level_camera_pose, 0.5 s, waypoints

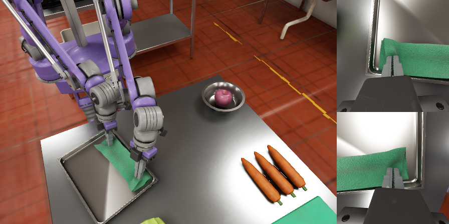R -251 749 489, -15 98 -9, -52 0 86, 2. L -129 748 354, -22 94 -27, -78 0 62, 2. Camera 1576, -3 77 64, 100 4 0
R437687372485598491448500586002 L468687339478594473422500562002

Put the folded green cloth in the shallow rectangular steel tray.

R438689373485598491448500586005 L468689339479594473422500562005
